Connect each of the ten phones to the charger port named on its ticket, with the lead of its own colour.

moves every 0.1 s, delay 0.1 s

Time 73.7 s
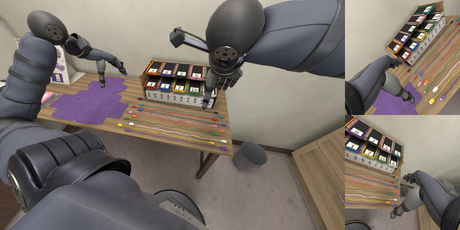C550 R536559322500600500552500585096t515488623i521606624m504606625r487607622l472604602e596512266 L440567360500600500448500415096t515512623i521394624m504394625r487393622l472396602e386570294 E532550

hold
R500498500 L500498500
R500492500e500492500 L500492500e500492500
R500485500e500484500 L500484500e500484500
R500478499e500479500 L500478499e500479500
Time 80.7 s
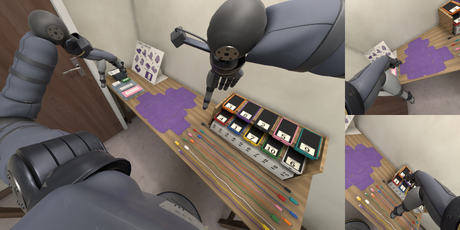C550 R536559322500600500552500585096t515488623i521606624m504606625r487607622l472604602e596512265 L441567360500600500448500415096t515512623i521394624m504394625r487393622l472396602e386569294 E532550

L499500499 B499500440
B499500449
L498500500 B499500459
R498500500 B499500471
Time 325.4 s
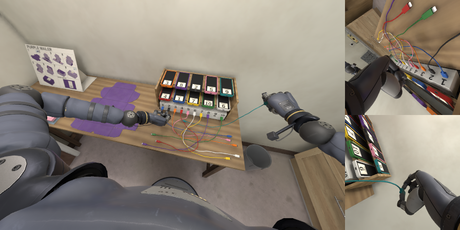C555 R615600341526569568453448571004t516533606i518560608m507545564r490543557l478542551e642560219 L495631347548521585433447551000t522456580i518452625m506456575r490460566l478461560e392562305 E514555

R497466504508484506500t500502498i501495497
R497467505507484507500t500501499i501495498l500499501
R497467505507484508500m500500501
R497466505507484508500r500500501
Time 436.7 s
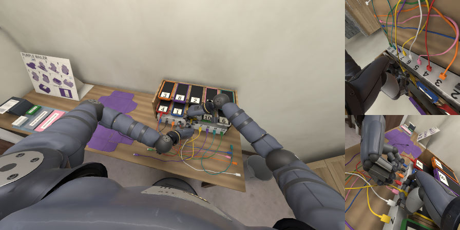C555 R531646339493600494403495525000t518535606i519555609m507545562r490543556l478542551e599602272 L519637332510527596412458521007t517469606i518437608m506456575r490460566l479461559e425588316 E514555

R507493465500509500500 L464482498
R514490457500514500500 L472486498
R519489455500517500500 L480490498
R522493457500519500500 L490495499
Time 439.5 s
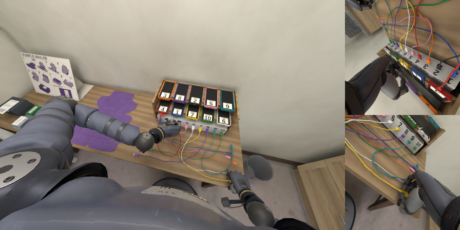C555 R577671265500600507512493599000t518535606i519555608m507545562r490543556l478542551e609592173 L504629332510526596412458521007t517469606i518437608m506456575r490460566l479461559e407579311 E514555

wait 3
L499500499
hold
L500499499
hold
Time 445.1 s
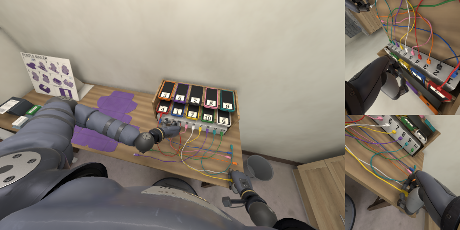C555 R577667266500600507514493599002t517534606i518557608m506545565r490542557l478541552e610591172 L504629331510526596412458521007t517469606i518437608m506456575r490460566l479461559e407579311 E514555

hold
hold
R497497502500497500500t500504498i501494497r499500501
R495493504500493501500t501511494i502489493m500500501l500499501
R492488507500488502500t502518490i504483488
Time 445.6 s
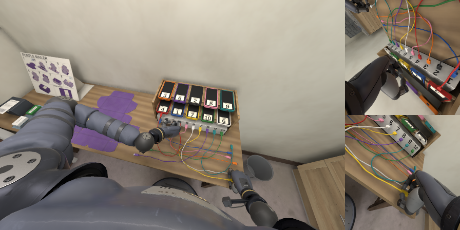C555 R576665266500600507511493599002t517534606i518557608m506545565r490542558l478541552e611590172 L504629331510526596412458521007t517469606i518437608m506456575r490460566l479461559e407579311 E514555

R489485509500484503500t502519488i504481486m500500499r500501499l500500499
R486482510499482503500t503521487i505480486m500500498
R485481511499482503500r500501498
R485481512499481503500
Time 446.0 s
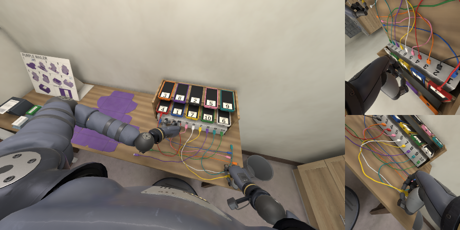C555 R571659270495600505489494599001t517535606i518557608m506545564r490543557l478541552e622585182 L504629331510526596412458521007t517469606i518437608m506456575r490460566l479461559e406579311 E514555

R484483513499481503500
R483483516499481503500
R481484519499481502500
R479486523499481501500
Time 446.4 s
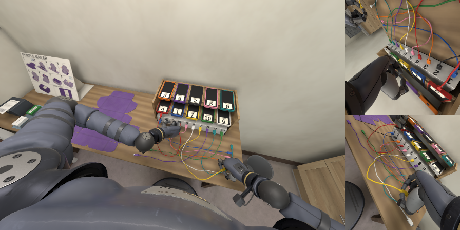C555 R564651276490600502462495592001t517535606i518557608m506545564r490543556l478541551e632581196 L504629331510526596412458521007t517469606i518437608m506456575r490460566l479461559e406579311 E514555

R476488527499481501500
R474488530500481501500
R474488531500481501500
R473488532500481500500
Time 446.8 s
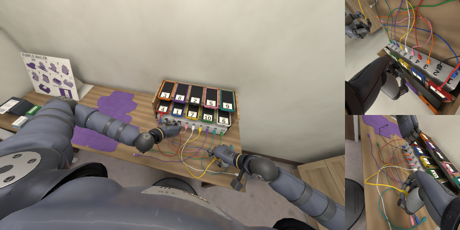C555 R554646287490599498438495578001t517535606i518557608m506545564r490543556l478541551e632589212 L504629331510526596412458521007t517469606i518437608m506456575r490460566l479461559e406579311 E514555

R473488532500481500500
R473488531500481500500
R473488531500481501500
R473490532500481501500
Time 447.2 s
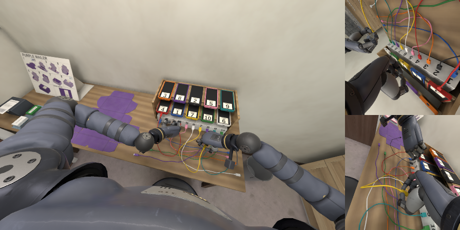C555 R542642300491599495418496558001t517535606i518557608m506545564r490543556l478541551e626598232 L504629331510526596412458521007t517469606i518437608m506456575r490460566l479461559e406579311 E514555

R474492534500481500500 L501500500
R477498537501482500500 L506501497
R480505539501484500500 L513503493
R487510538500488500500 L522505488
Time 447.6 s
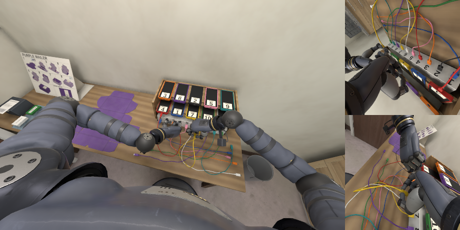C555 R532640315492599493406495533001t517535606i518557608m506545564r490543556l478541551e615601254 L506630330510526596412458521007t517469606i518437608m506456575r490460566l479461559e408580311 E514555

R493511535500492500500 L529506486e535519509
R499510530500496500500 L531509490e537517509
R502508525501498500500 L529513496
R504506520 L524514501
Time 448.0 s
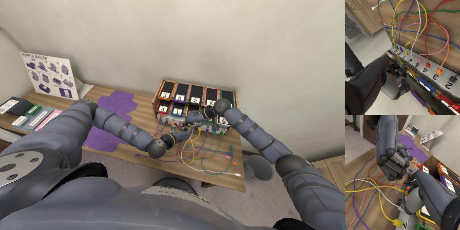C555 R529644329493599491403495523001t517535606i518557608m506545564r490543556l478541551e605601267 L517633326510526596412458521007t517469606i518437608m506456575r490460566l479461559e420587314 E514555

R504505516 L519513505
R502503510 L515511505500500500500
L512509505
L507505503
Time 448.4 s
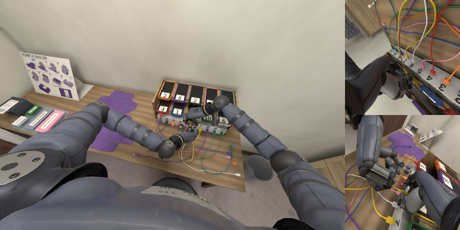C555 R530646335493599492403495522001t517535606i518557608m506545564r490543556l478541551e602601271 L525638328509526596412458520007t517469606i518437608m506456575r490460566l479461559e429591315 E514555

hold
hold
hold
R501500503500501500500
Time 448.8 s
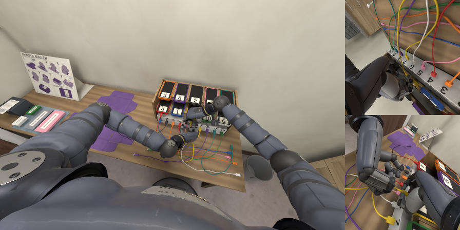C555 R530646335493599492403495523001t517535606i518557608m506545564r490543556l478541551e602601271 L526639329510526596412458520007t517469606i518437608m506456575r490460566l479461559e431592315 E514555

R501500505501502500500
R501500506501502500500
R501500505 L501500500
R501500505 L503500503
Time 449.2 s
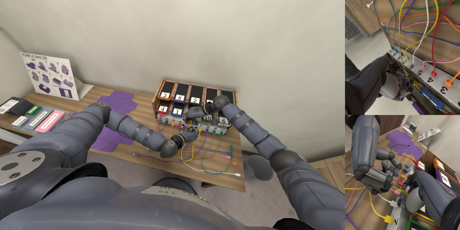C555 R530646336493600493403495525001t517535606i518557608m506545564r490543556l478541551e601601271 L526639329510526596412458521007t517469606i518437608m506456575r490460566l479461559e430592315 E514555

R501500505 L505501506
R501500504 L506502509
R501499503 L506504509
R501499503 L506504509
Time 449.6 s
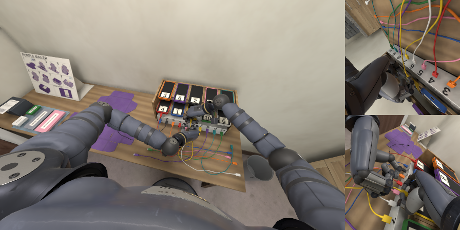C555 R531646338493600493403495525001t517535606i518557608m506545564r490543556l478541551e601600272 L528640331510526596412458520007t517469606i518437608m506456575r490460566l479461559e432592316 E514555

R501500503 L505505509
R502500504 L504504508
L503503507
Le503497503
